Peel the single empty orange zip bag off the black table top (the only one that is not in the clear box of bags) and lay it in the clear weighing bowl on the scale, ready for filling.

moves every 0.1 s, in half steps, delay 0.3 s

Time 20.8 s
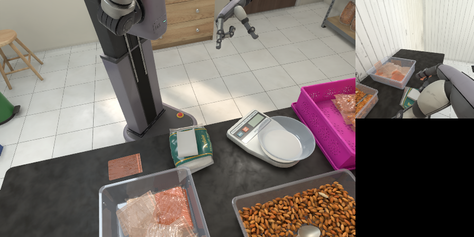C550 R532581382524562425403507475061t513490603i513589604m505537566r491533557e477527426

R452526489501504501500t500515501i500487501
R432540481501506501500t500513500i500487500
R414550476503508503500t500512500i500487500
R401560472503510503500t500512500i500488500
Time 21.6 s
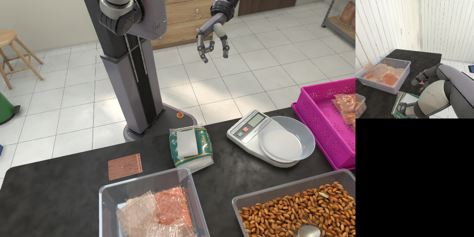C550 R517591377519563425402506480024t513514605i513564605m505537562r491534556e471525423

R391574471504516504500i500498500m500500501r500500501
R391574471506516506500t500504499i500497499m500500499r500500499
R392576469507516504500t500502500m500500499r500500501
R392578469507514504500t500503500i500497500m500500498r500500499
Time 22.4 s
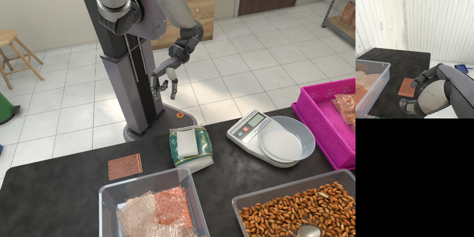C550 R481615366505568427400503496016t513519604i513559605m505537561r491534555e462526411

R402590474504512504500
R405592474503512503500
R415588478503510503500
R426580481
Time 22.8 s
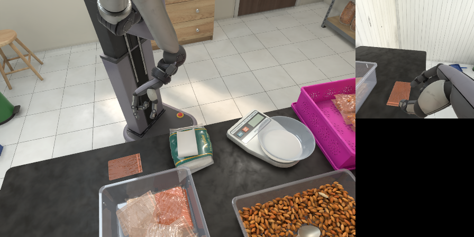C550 R465629362498569428400502504018t513518604i513561606m505536562r491534555e464531403

R443566486
R456550490
R472532494
hold
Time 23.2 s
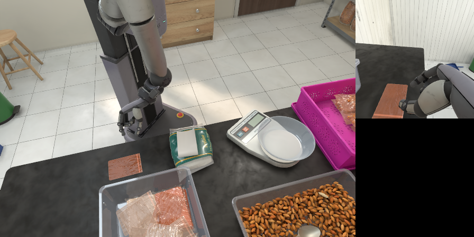C550 R451643358494570429400500509018t513518604i513561606m505537562r491534555e467541393

R494506500
hold
hold
hold
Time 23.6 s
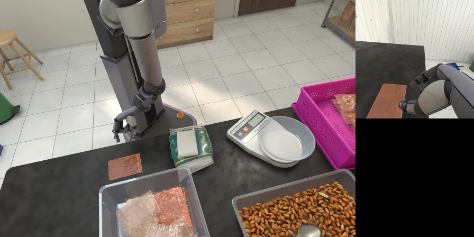C550 R446649356494571429400500509018t513518604i513561606m505537562r491534555e468547388

hold
hold
R501498504
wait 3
R501498499
R500502489
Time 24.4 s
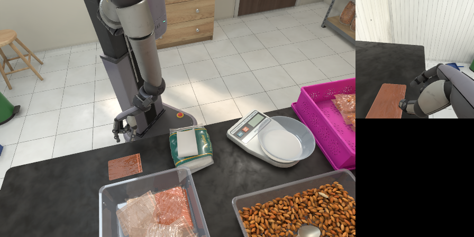C550 R446649357494571429400500509018t513518604i513561606m505537562r491534555e468547388

R497510475
R493520462
R491528452
R493536448
R493542448
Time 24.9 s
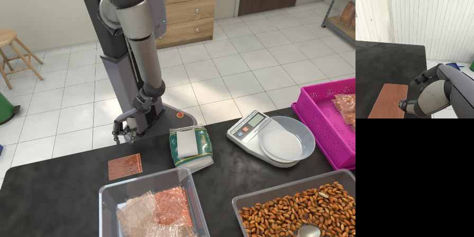C550 R446649355494571429400500509018t513518604i513561606m505537562r491534555e468547388

R493546456
R494546466
R496542479
R499536487
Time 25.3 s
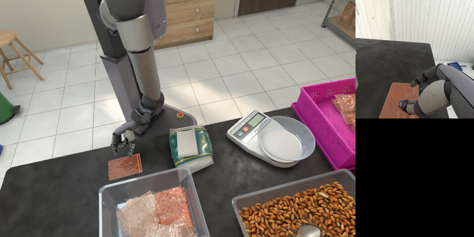C550 R445656346493571430400500509018t513518604i513561606m505537562r491534555e468553384

R500528494
R501518499
hold
hold
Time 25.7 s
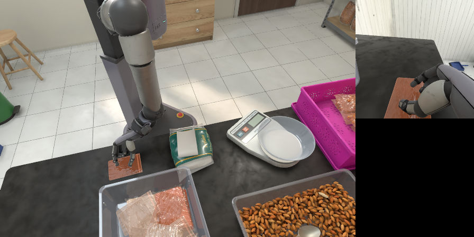C550 R444663342494571429400500509018t513518604i513561606m505537562r491534555e468560380

R500500503
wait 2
Rt499504500i499495500
Rt499505500i499494500
Ri499494500
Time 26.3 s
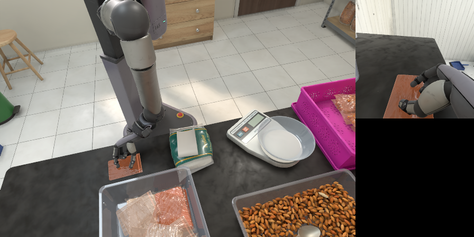C550 R444665342494571429400500509018t513518604i513561606m505537562r491534555e469563379

Rt500504500i501493500
Rt500504500i501493500
Rt500504500i501493500
Rt500504500i501493500
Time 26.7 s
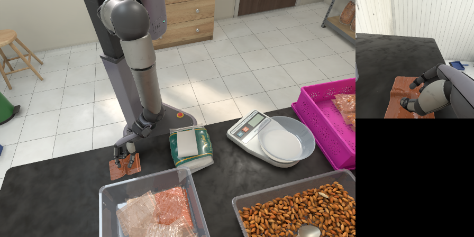C550 R444665342494571429400500509011t513522604i512556606m505537562r491534555e469563379

Rt499504500i500493499
Rt500505500i501492499
Rt500505500i501493498
Rt499506500
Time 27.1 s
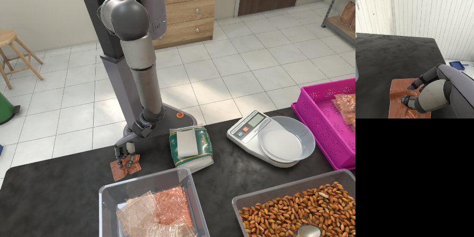C550 R444665342494571429400500509004t513526605i514548606m505537562r491534555e469563379

Rt499505499i500497499
Rt500507498i501494498m500500499r500500499
R500500500m500500498r500500498
Rm500500497
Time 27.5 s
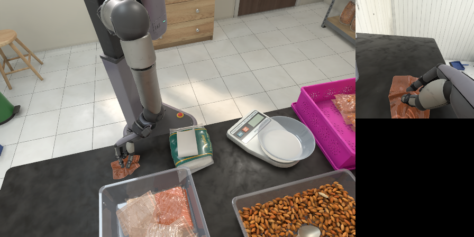C550 R444665342494571429400500509000t513528606i514544606m505537562r491534555e469563379

Rr500500498
Rm500500498r500501498
hold
hold
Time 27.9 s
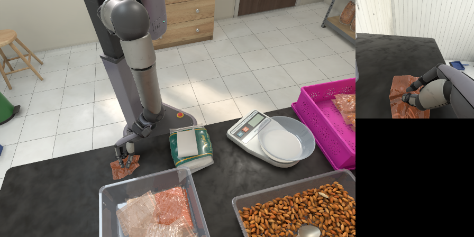C550 R444665342494571429400500509000t513529605i514544606m505537560r491534554e468563379

R500494500
R501486501
R501472501
R503456503
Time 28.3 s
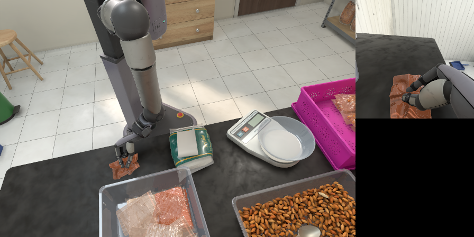C550 R444665342494571429400500509000t513529605i514544606m505537559r491535552e468563379

R506438503
R510422504
R517412503
R524410504
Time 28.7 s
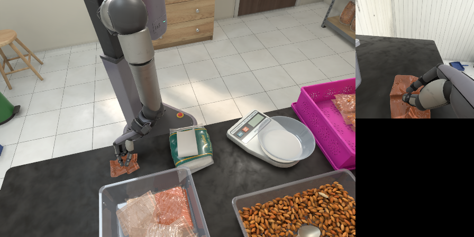C550 R445660342494571430400500509000t513529605i514544606m505537559r491535552e468559381

R527418504
R527432504
R520454503
hold
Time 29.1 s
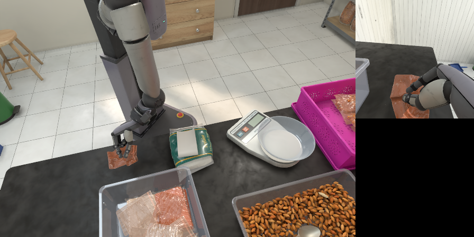C550 R447647342494571429400500509000t513530605i514544606m505537559r491535552e465548386

hold
hold
hold
hold
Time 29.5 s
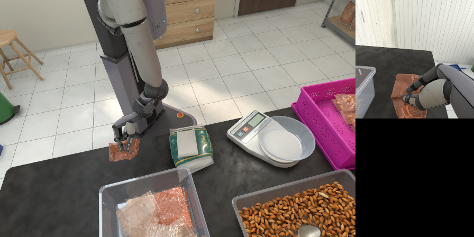C550 R450640342494571430400500509000t513530605i514543605m505537559r491535552e463541391

hold
hold
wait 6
R518486504499496499500
R538472504497492500500
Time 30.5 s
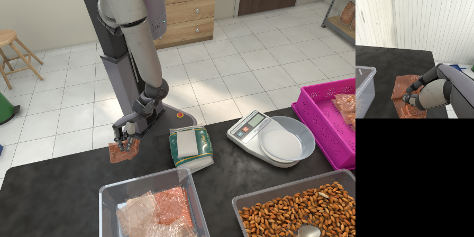C550 R450640342494571429400500509000t513530605i515543605m505537559r491535552e463541391

R564458507497488500500
R579450508494486500500t501505499
R600446509492480500500
R613448511492476500500
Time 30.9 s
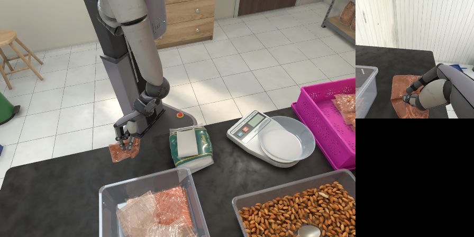C550 R453638342495570429400500507000t512530605i515543605m505537559r491535552e464540392

R623452512492474500500
R629458512493472499500
R632466512493470499500
R634472512493468499500
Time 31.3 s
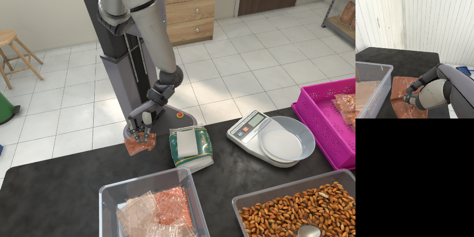C550 R467630343502568426400500497000t512530605i514544605m505537559r491535552e467536398

R636478513494468500500
R636482513496468499500
R636488513499466499500
R634494512500466500500
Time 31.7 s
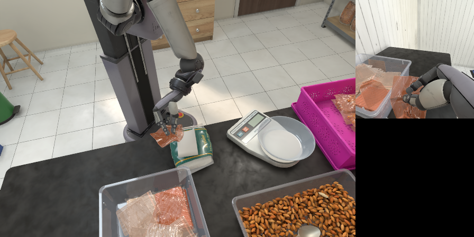C550 R488624345514565425402500482000t511530605i514544606m505537559r491535552e473535403

R636498511501466501500
R636504511504468501500
R637510512504468501500
R636516511506468503500
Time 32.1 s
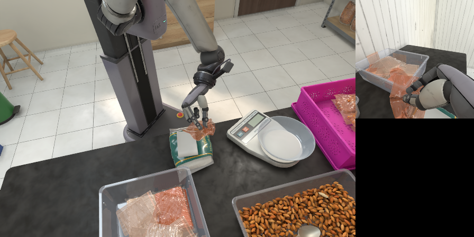C550 R508622346526564427406500466000t511530605i514544606m505537559r491535552e480538406

R634524512506470503500
R632532509507470504500
R629542509507472504500
R623552509504474504500
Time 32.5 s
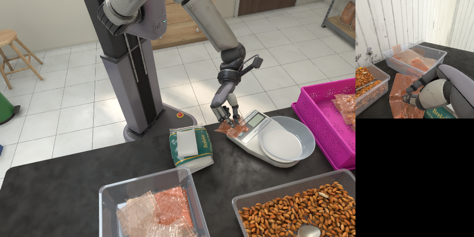C550 R533624348539566435414500449000t511530605i514544606m505537559r491535552e487544406

R617566509504480504500
R609578509503484503500
R591586508
R571588508
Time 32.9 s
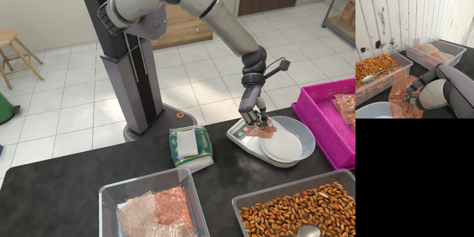C550 R554630349546569445423500436000t511530605i514544606m505537559r491535552e496556406

R548580508
R531568505
R517550503
R508534503
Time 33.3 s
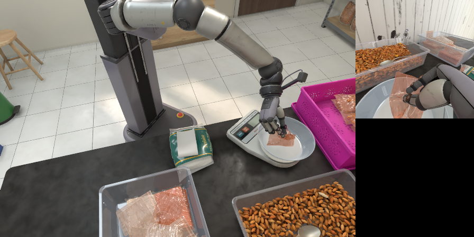C550 R570643350548571449427500431000t511530605i514544605m505537559r491535552e504576408

R503518503
hold
R499502501
hold
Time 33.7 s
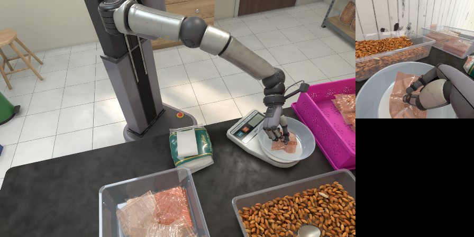C550 R574653351549571449428500431000t511530605i514544605m505537559r491535552e506590410

hold
hold
hold
hold
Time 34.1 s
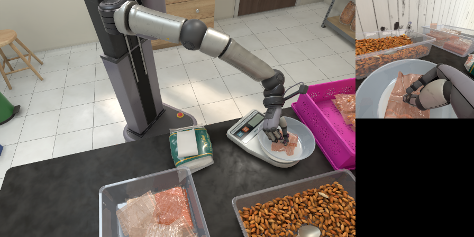C550 R574654351549571449428500431000t511530605i515543605m505537559r491535552e506592411

R497498500
hold
hold
hold
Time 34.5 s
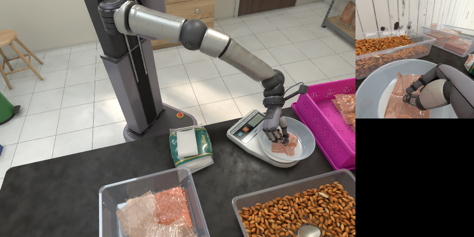C550 R574654351549571449428500431000t511530605i515543605m505537559r491535552e506592411

hold
hold
hold
Rt502504499i500497499
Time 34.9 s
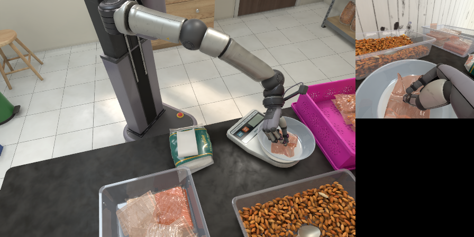C550 R574654351549571449428500431000t511530605i515543605m505537559r491535552e506591411

Rt501497500i499505501m500500501r500500501
Rt501489500i498515501m500500503r500499503
Rt501485500i499520500m500500504
Ri499516499
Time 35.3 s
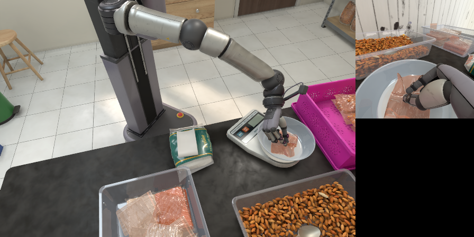C550 R574654351549571449428500431000t511530605i514543605m505537559r491535552e506591411

Ri499511499r500500501
Rt500496499
Rt500498500i500501500
Rt500499500
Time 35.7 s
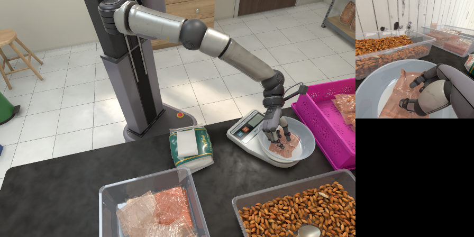C550 R574654351549571449428500431018t513518605i513560606m505537562r491534555e506591411

hold
R500494503
R497484503
R496470504
R492452509
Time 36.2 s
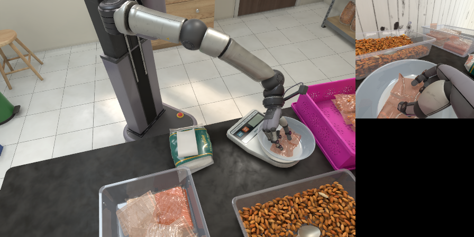C550 R574654351549571449428500431024t513514605i513564605m505537563r491534555e506592411

R489432514
R483410520e489394500
R476398527e482382504
R470396530e477384509
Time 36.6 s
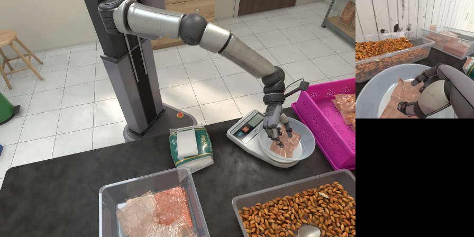C550 R574650351549571449428500431024t513514605i513564605m505537563r491534555e506587410

R468406533
R469424531
R475444526
R483466517
